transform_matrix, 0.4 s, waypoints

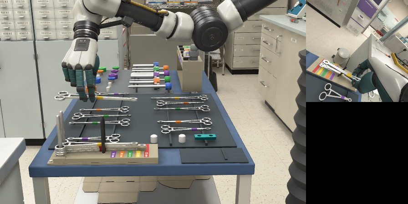R 569 -405 152, -1 0 -100, 66 75 0, 7, tips 16 34 124, 24 55 126, 6 58 125, -10 42 56, -22 41 51. Base. Camera 958 434 426, -54 -78 -31, -82 57 -1
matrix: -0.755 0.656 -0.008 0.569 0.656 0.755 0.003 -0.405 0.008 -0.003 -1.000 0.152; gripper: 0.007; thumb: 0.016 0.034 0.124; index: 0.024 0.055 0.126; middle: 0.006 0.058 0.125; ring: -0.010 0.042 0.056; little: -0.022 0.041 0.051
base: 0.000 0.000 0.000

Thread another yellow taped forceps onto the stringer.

matrix: -0.759 0.651 -0.006 0.590 0.651 0.759 0.002 -0.375 0.006 -0.003 -1.000 0.097; gripper: 0.000; thumb: 0.017 0.048 0.120; index: 0.022 0.047 0.123; middle: 0.006 0.052 0.122; ring: -0.010 0.043 0.056; little: -0.021 0.041 0.052
